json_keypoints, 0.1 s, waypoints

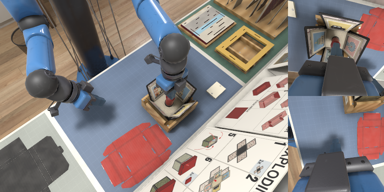R 441 -210 92, 19 47 -86, 98 0 21, 0. L 596 -7 110, 11 0 -99, -2 -100 0, 0. Base. Camera 759 -272 694, -34 29 -89, 66 75 -1
{"right": {"points": [418.2, -265.5, 195.6, 431.4, -209.5, 89.9, 451.0, -209.6, 94.1]}, "left": {"points": [581.9, -6.8, 229.5, 595.5, -16.9, 110.3, 595.8, 3.1, 110.3]}, "base": [0.0, 0.0, 0.000]}

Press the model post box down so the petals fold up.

{"right": {"points": [420.9, -264.7, 194.0, 433.7, -208.8, 88.1, 453.5, -209.0, 92.4]}, "left": {"points": [582.7, -5.6, 207.5, 595.5, -15.3, 88.2, 595.9, 4.7, 88.2]}, "base": [0.2, -0.1, -0.001]}
